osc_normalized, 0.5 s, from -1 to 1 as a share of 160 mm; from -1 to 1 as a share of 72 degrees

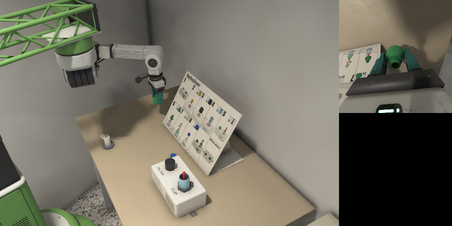R 710 23 876, 1 1 -100, 28 96 1, 49. Base. Camera -113 -1020 1758, 53 61 -59, 73 -68 -5

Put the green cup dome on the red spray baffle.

[-0.583, -0.420, 0.158, 0.000, 0.000, 0.000, 0.16, 0.000, 0.000, 0.000]
